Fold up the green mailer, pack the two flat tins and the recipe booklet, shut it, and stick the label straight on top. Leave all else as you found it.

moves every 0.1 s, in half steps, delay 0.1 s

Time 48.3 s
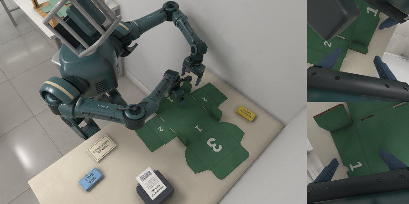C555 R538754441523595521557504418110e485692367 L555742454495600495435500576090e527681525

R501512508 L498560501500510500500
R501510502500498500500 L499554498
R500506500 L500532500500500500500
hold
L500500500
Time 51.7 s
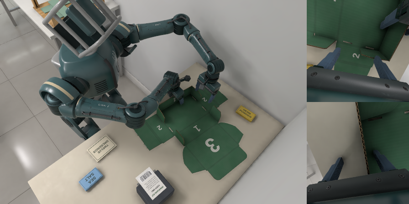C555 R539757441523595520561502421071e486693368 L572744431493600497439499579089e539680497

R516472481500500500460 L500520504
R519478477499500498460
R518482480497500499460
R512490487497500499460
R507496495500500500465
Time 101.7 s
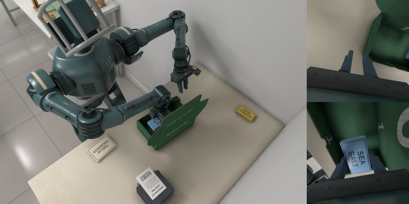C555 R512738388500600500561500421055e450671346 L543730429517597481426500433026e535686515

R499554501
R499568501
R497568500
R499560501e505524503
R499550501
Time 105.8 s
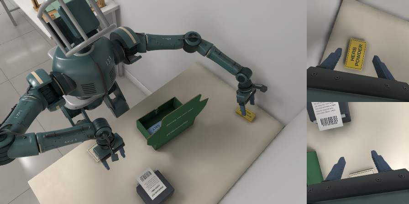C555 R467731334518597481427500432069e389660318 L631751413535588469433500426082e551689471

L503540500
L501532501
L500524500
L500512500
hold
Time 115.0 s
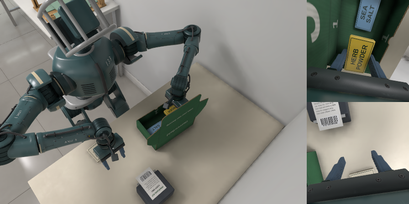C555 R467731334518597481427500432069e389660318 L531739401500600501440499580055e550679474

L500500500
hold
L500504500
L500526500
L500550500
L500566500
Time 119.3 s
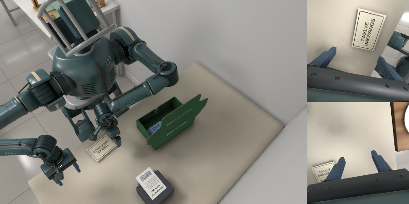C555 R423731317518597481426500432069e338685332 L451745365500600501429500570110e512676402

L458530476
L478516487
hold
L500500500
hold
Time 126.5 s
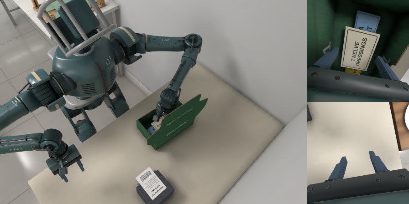C555 R431728321519594471419498441051e346678327 L520747394500600501439500580098e550680462

R576474531474530489460e611412460 L496436501494478502460
R572474530475528487460e619420472 L491462502490458504460
R561480526482522489467e606440484 L489484502488448505460
R544486520488516492500 L487490501488448505460
R525492510492510494500 L484494500488448505466
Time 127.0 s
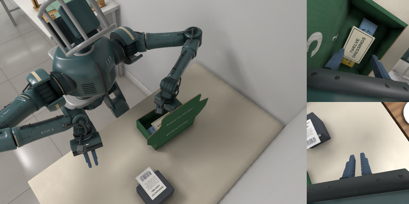C555 R448723329518585451408497461006e374659320 L518737394499600492416503553061e550676467

L486496502488450505500
R500500500 L489498499490460504500
L492498499494470502500
L496500501497482503500
hold
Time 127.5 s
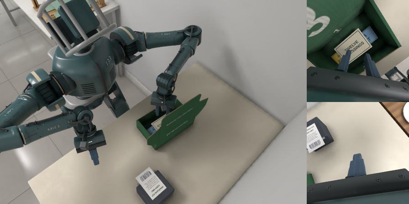C555 R450723329519584449407498463000e376659320 L515736394500599484403503523036e550676470

hold
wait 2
B500500501
B500498509
B499496523
B498493539
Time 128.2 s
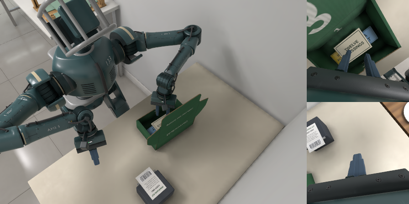C555 R451723330520584450408498461000e379659318 L516736396500599484402503521036e548676474

B498490553
B498488563
B498488568
B498488569
B498488568
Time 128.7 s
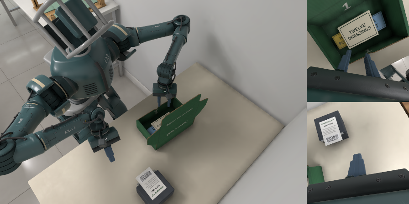C555 R469723335530584455418498442000e403659308 L518736413503599484400503499036e532676498

B499488561
B499490550
B499494535
B499497520
hold
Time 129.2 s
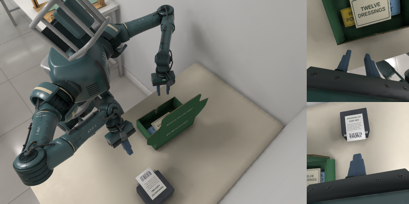C555 R484723342538584461431498428000e421659304 L517736429506599485402503481036e517676512

hold
hold
hold
hold
R517492520494510494500 L529500491498492501500
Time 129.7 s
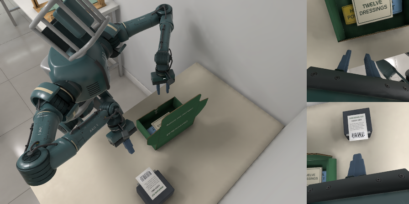C555 R484723343538584461431498428000e421659304 L517736429506599485402503480036e517676512

R535482537490518487500 L559500480496482499500
R541480546487520485500 L585502471494472500500
R533484538490518487500 L592500465491468499500
R519490521493512492500 L577500464491462499500e512500471
L554506464489460497500e510498472
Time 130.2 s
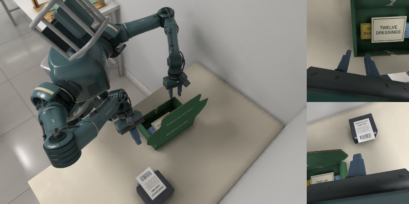C555 R492719352539577449421500439000e440652316 L537737421511598482410502456036e520678506

R500500500 L530532470491466497500
L516558478493474498500
L507566487496486499500
L503554497
L498530501
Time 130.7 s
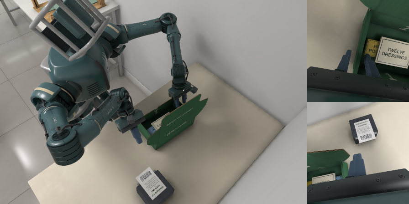C555 R492719352539576449420500439000e440652316 L541749417516597479420500439036e522683502

L498510501500500500500
hold
hold
R511508495 L500498500500500500464
R522514489e506504500
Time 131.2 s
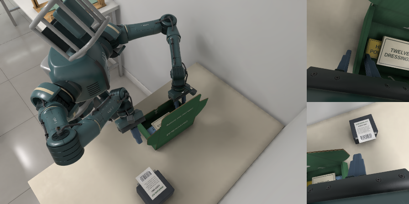C555 R492720352539576449420500439000e441652316 L541751417516597479421500439036e522684502

R524516490 L499500498
R522512495
R520506502 L498504501
R513502508
R501500516 L500510500
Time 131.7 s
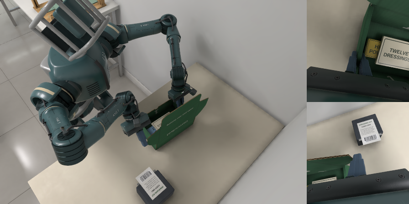C555 R498722351539576449420500440000e444653317 L541751416516597479421500439009e522683501

R493500523 L500518500
R491502532 L500522500
R493504540 L500528500
R499504544 L500530500
R507508548 L500532500
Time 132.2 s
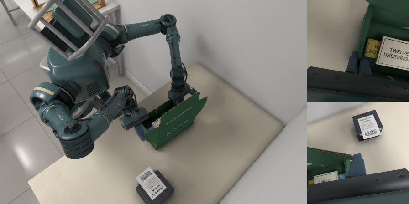C555 R494722360538576448420500440000e450652322 L541751416516596479421500439009e523684501

R521514546e538498543 L498534501
R535520544500498500500
R547524538
R551526530
R553524523
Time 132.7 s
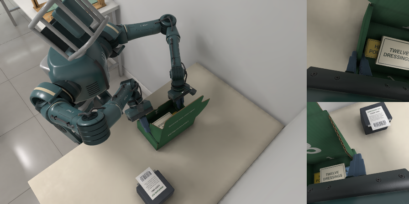C555 R502727371539576448420500440000e460654333 L541751416517596479421501439009e523684501

R555522514
R556516504
R554512492
R549510483e504506501
R541510477
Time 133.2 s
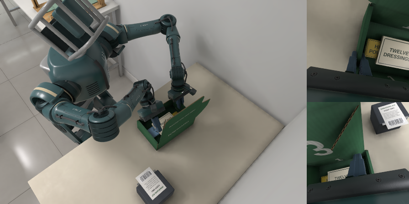C555 R515730371539577449420500439000e465658336 L541751416517596479421501439009e522684501

R530508476
R521508479
R515508487
R507506496
R487500512 L498530501
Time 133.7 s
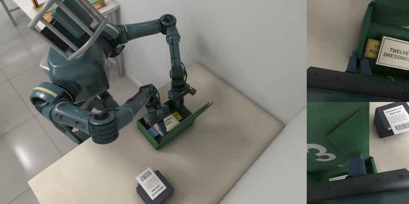C555 R519731368539576449421500439000e465659335 L541751416517596479421501439009e522684501

R467494529 L498528501501502504521
R451492530 L498522501
R441492525e494480506 L500514500
R430490511 L499488498
R427492502500500500536 L498484501499500498500
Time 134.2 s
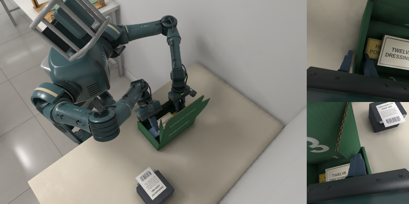C555 R506729374539577449421500439000e463656336 L541752416515597479420500439030e523685501

R432498496505500503500 L500482500
R439504500508500506500 L502472499497500499500e497484505
R466514511516502512500 L504448499495500497500e495476510
R491524526522502518500 L512428498492500494470e491468518
R503534530528500523500 L536424501486500490500
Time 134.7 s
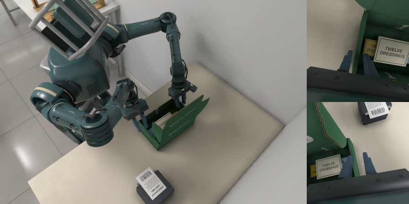C555 R494731376532585458420500440036e460657330 L542741416518595476421500439029e521679504

R506540532528500523500 L562432504481500485500
R502556527525500519500 L577438505478500482500
R498570520522500516500e511546488 L582444502476500482500
R495568512516500512500 L581450490476500482500
R496552508511500507500 L574458477478500482500
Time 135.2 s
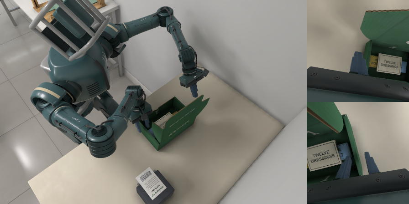C555 R494746382517596477420500439036e462668327 L561725416532585457420499439000e519678511

R499530504506500505500 L558472471481500485500
L542482474486500488500
L523492487
L507498496497500497500
hold
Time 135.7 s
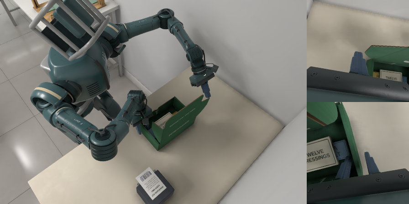C555 R494750382515597479420500439036e463671326 L571720411539577449420500440000e520680508

hold
R503500497500498500464 L505508488500496500500
R506500494500494500500 L510514478500494500500
R506502494 L507516475
R505502496500496500500 L504512478500496500500
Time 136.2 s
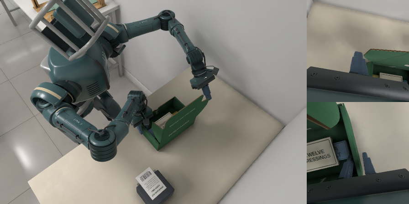C555 R495750381516597480422500437016e462671326 L572722407540576450422500438000e521681505

R504502499 L495506485
R501504497 L489502491e501494496
R499510498 L484500501e497492505
R499518498 L481500512e494494514
R499522498 L472502517
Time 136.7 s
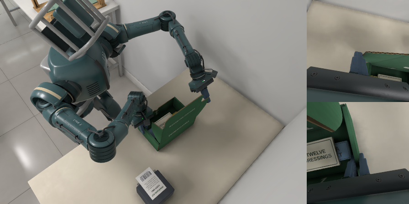C555 R495750381517597480423501436009e462671325 L570723407541576450423500436000e521680505

R499526498 L463504516
R499530498 L457506511
R499532498 L452510507
L450516493
L451524477
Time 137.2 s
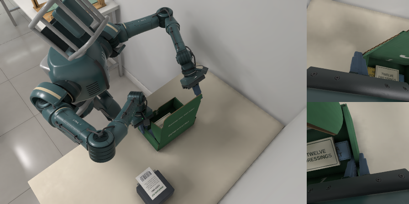C555 R495750381518596480423501437009e462672325 L559724411542576450423500436000e518680511

L453530464
L458530459
L465526456e515500460
L473524454
L486522448
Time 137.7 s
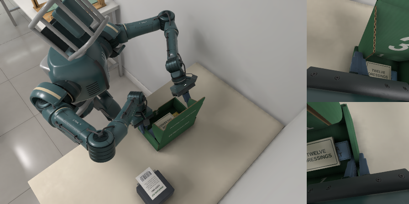C555 R495750381518596480423501437009e462672325 L548729401541576450423500436000e522681503

L498516446
L508510451
L514510458
L517510467
L517508474
